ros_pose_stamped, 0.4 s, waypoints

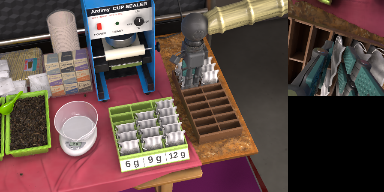R 674 -432 77, 1 0 -100, 69 -73 1, 20. Base. Camera 235 640 1274, 34 -58 -74, -87 -48 -2
pose: {position: {x: 0.6740, y: -0.4323, z: 0.0772}, orientation: {x: 0.930, y: 0.369, z: 0.005, w: 0.002}}
gripper: {position: 0.0200}
base: {forward: 0.0000, left: 0.0000, turn_left: 0.000}

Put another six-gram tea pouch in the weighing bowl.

pose: {position: {x: 0.6739, y: -0.4328, z: 0.0764}, orientation: {x: 0.931, y: 0.365, z: 0.003, w: 0.005}}
gripper: {position: 0.0061}
base: {forward: 0.0001, left: 0.0000, turn_left: 0.001}
